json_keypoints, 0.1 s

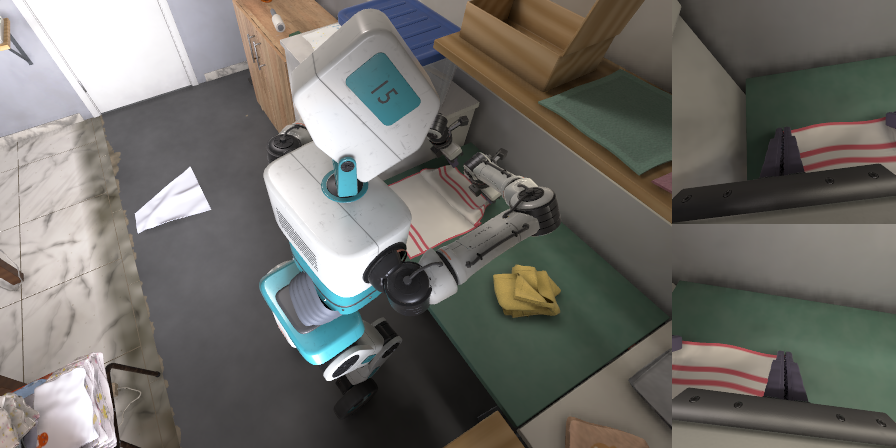R 623 -72 471, 51 -7 -86, -13 -99 0, 2. L 649 122 471, 50 -7 -86, -13 -99 0, 2. Base. Camera -238 -435 1452, 32 49 -81, 81 -58 -4
{"right": {"points": [562.0, -64.2, 574.1, 624.4, -61.0, 471.0, 621.5, -83.0, 471.0]}, "left": {"points": [588.8, 130.1, 574.8, 647.7, 110.5, 471.4, 650.7, 132.7, 471.4]}, "base": [0.0, 0.0, 0.000]}

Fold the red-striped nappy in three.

{"right": {"points": [569.8, -64.7, 563.9, 630.8, -62.6, 460.1, 628.2, -82.5, 460.1]}, "left": {"points": [594.2, 128.9, 564.0, 652.8, 110.9, 460.4, 655.6, 131.0, 460.5]}}
